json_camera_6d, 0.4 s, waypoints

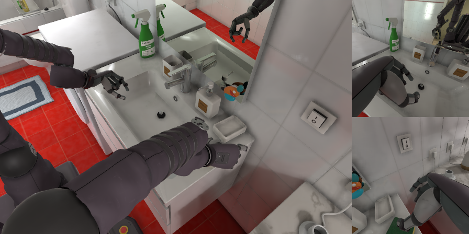R 165 87 781, 18 -9 98, 97 19 -16, 53, tips 15 -6 140, 15 89 141, 7 35 80, -9 32 70, -22 32 62. L -215 -102 978, 67 55 50, -16 76 -63, 19, tips 15 -17 139, 15 -66 141, 7 -35 79, -9 -32 70, -23 -32 63. Camera 919, 1 -64 -77
{"right": {"position": [0.165, 0.087, 0.781], "rotation": [0.175, -0.977, -0.118, 0.967, 0.193, -0.164], "gripper": 0.053, "thumb": [0.015, -0.006, 0.140], "index": [0.015, 0.089, 0.141], "middle": [0.007, 0.035, 0.080], "ring": [-0.009, 0.032, 0.070], "little": [-0.022, 0.032, 0.062]}, "left": {"position": [-0.215, -0.102, 0.978], "rotation": [0.729, -0.341, -0.593, -0.157, 0.760, -0.631], "gripper": 0.019, "thumb": [0.015, -0.017, 0.139], "index": [0.015, -0.066, 0.141], "middle": [0.007, -0.035, 0.079], "ring": [-0.009, -0.032, 0.070], "little": [-0.023, -0.032, 0.063]}}

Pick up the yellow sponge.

{"right": {"position": [0.141, 0.111, 0.812], "rotation": [0.273, -0.961, -0.039, 0.939, 0.275, -0.209], "gripper": 0.052, "thumb": [0.015, -0.006, 0.139], "index": [0.015, 0.089, 0.141], "middle": [0.006, 0.035, 0.080], "ring": [-0.009, 0.032, 0.070], "little": [-0.022, 0.031, 0.063]}, "left": {"position": [-0.283, -0.088, 0.915], "rotation": [0.667, -0.245, -0.703, -0.368, 0.713, -0.597], "gripper": 0.018, "thumb": [0.014, -0.017, 0.139], "index": [0.015, -0.066, 0.141], "middle": [0.007, -0.035, 0.079], "ring": [-0.009, -0.032, 0.069], "little": [-0.022, -0.032, 0.062]}}
